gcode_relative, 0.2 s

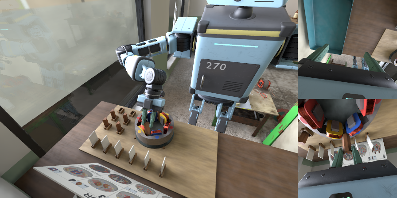R 477 -287 1009, 51 -1 -86, 1 100 -1, 27. L 530 371 1228, 0 0 -100, 0 -100 0, 110. Base. Camera 840 -101 1474, -71 -33 -63, -39 92 -5

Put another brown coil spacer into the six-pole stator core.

T1 G91 G1 X0.0 Y0.1 Z-19.3 A0.0 B0.0 C0.0 S0.2
